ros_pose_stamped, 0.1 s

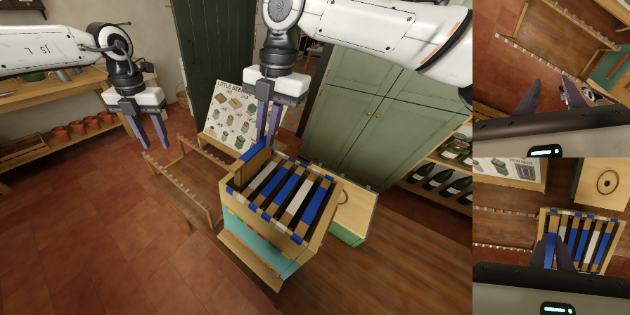R 490 -77 390, 0 0 -100, -64 -77 0, 19. L 536 250 337, 0 0 -100, -3 -100 0, 50. Base. Camera 152 0 648, 72 0 -69, 0 -100 0
right_pose: {position: {x: 0.4897, y: -0.0769, z: 0.3897}, orientation: {x: 0.940, y: -0.343, z: 0.001, w: 0.000}}
right_gripper: {position: 0.0190}
left_pose: {position: {x: 0.5356, y: 0.2500, z: 0.3368}, orientation: {x: -1.000, y: 0.016, z: -0.001, w: 0.000}}
left_gripper: {position: 0.0500}
base: {forward: 0.0000, left: 0.0000, turn_left: 0.000}

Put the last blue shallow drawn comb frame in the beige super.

right_pose: {position: {x: 0.4896, y: -0.0768, z: 0.3547}, orientation: {x: 0.939, y: -0.343, z: 0.007, w: 0.003}}
right_gripper: {position: 0.0000}
left_pose: {position: {x: 0.5358, y: 0.2499, z: 0.3369}, orientation: {x: -1.000, y: 0.016, z: -0.001, w: 0.000}}
